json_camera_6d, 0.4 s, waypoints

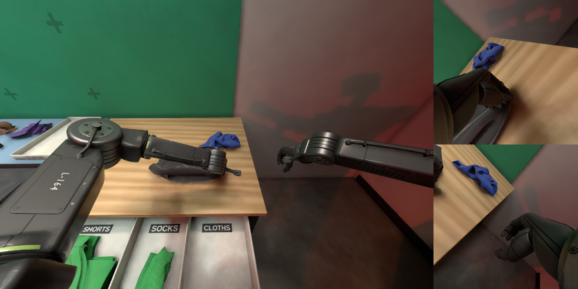R 254 82 556, 0 76 65, -6 -64 76, 27, tips 13 20 105, 18 59 106, 3 59 106, -10 60 102, -23 61 92. L 23 127 631, 0 76 64, -20 63 -75, 0, tips 12 -43 103, 18 -40 105, 2 -41 106, -11 -38 103, -24 -40 92. Base. Head 5 40. Camera 685, 0 -76 -64
{"right": {"position": [0.254, 0.082, 0.556], "rotation": [-0.998, 0.036, -0.044, -0.057, -0.645, 0.762], "gripper": 0.027, "thumb": [0.013, 0.020, 0.105], "index": [0.018, 0.059, 0.106], "middle": [0.003, 0.059, 0.106], "ring": [-0.010, 0.060, 0.102], "little": [-0.023, 0.061, 0.092]}, "left": {"position": [0.023, 0.127, 0.631], "rotation": [0.979, 0.134, -0.152, -0.202, 0.631, -0.749], "gripper": 0.000, "thumb": [0.012, -0.043, 0.103], "index": [0.018, -0.040, 0.105], "middle": [0.002, -0.041, 0.106], "ring": [-0.011, -0.038, 0.103], "little": [-0.024, -0.040, 0.092]}, "base": [0.000, 0.000, 0.000], "head": [0.086, 0.698]}

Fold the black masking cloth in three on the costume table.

{"right": {"position": [0.254, 0.083, 0.556], "rotation": [-0.998, 0.037, -0.043, -0.056, -0.644, 0.763], "gripper": 0.028, "thumb": [0.012, 0.019, 0.105], "index": [0.018, 0.059, 0.106], "middle": [0.003, 0.059, 0.106], "ring": [-0.010, 0.059, 0.102], "little": [-0.023, 0.061, 0.092]}, "left": {"position": [0.025, 0.129, 0.632], "rotation": [0.979, 0.131, -0.155, -0.203, 0.631, -0.749], "gripper": 0.000, "thumb": [0.019, -0.075, 0.080], "index": [0.015, -0.019, 0.093], "middle": [0.005, -0.028, 0.099], "ring": [-0.011, -0.039, 0.103], "little": [-0.024, -0.040, 0.092]}, "base": [0.000, 0.000, 0.000], "head": [0.085, 0.698]}
